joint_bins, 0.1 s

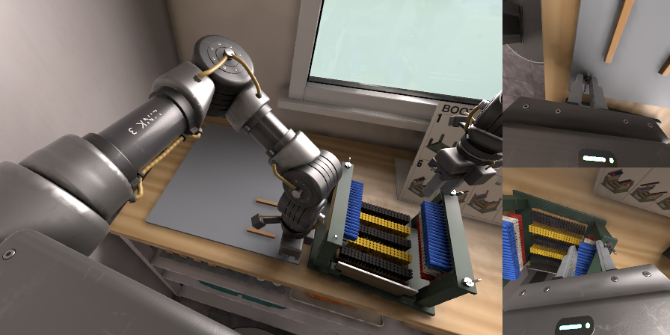R joints 114 24 -127 90 -63 21 -57, 581 -246 182, 0 0 -100, 51 -86 1, 36. L joints 93 -1 -120 110 -61 -7 114, 390 34 23, 0 1 -100, 100 10 0, 14. Torso joints 737. Base. Camera 122 30 630, 61 25 -76, 38 -93 0

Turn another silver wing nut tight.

125 128 131 121 123 128 111 83 128 128 128 128 128 128 128 0 128 128 128 128
